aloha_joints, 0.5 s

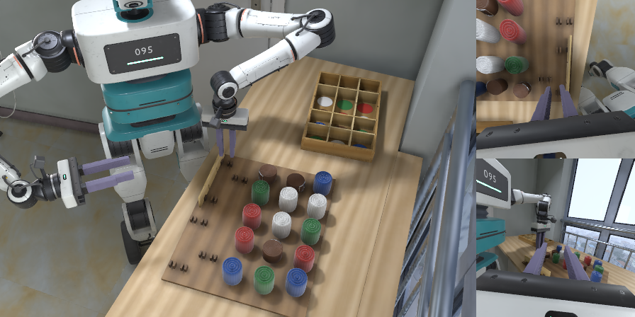R joints 66 69 -90 103 -1 58 -114, 398 -114 1040, -3 100 0, 100 3 0, 44. L joints 108 49 -118 137 -92 73 59, 300 185 909, 0 1 -100, -45 -89 -1, 22. Torso joints 377. Base. Camera 1249 -84 1935, -65 21 -73, 31 95 0
[1.891, 0.860, -2.053, 2.396, -1.602, 1.272, 1.028, 0.17, 1.154, 1.201, -1.576, 1.792, -0.016, 1.010, -1.984, 0.35, 0.377, 0.000, 0.000, 0.000]

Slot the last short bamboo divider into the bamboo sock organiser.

[1.770, 0.644, -2.038, 2.330, -1.695, 1.213, 1.047, 0.17, 1.153, 1.201, -1.576, 1.792, -0.016, 1.011, -1.985, 0.35, 0.377, 0.000, 0.000, 0.000]
